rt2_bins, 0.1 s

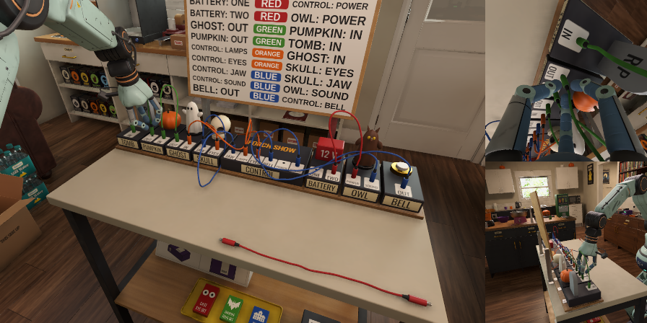R 590 196 101, 27 -1 -96, 96 -9 27, 18, tips 0 -17 147, 14 9 147, -15 8 146. Base. Camera -40 -362 491, 77 30 -56, 36 -93 0

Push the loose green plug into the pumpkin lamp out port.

0 129 128 128 128 133 130 222 128 128 128 128 128 128 128 128 128 128 128 128
